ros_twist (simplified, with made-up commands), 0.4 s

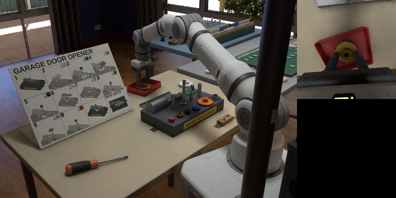R 785 0 37, 0 0 -100, -25 97 0, 44. Base. Camera -491 636 645, 80 -41 -44, -47 -88 -3

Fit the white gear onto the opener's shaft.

twist: {linear: {x: -0.015, y: -0.041, z: 0.093}, angular: {x: 0.00, y: 0.00, z: 0.00}}
gripper: {position: 0.044}
cmd_vel: {linear: {x: 0.000, y: 0.000}, angular: {z: 0.000}}
